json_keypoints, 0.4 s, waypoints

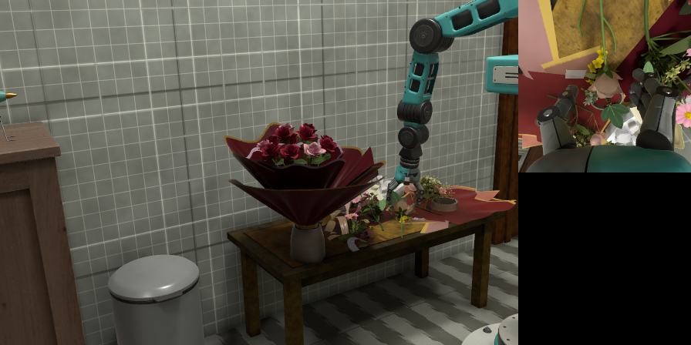R 469 114 70, 16 0 -99, 67 74 11, 73, tips 0 -45 122, 19 43 123, 0 43 123, -19 43 124. Camera -714 1235 604, 86 -43 -25, -46 -89 -6
{"arm": {"points": [448.9, 114.5, 187.9, 437.6, 79.5, 64.5, 499.6, 148.3, 74.5], "thumb": [0.0, -44.9, 122.1], "index": [19.3, 43.0, 123.5], "middle": [0.0, 43.1, 123.4], "ring": [-19.3, 42.9, 123.7]}}

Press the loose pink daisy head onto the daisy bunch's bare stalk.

{"arm": {"points": [465.4, 118.7, 154.0, 449.0, 79.1, 32.5, 512.0, 147.8, 37.6], "thumb": [0.0, -45.2, 122.1], "index": [19.3, 43.3, 123.5], "middle": [0.0, 43.5, 123.4], "ring": [-19.3, 43.3, 123.7]}}
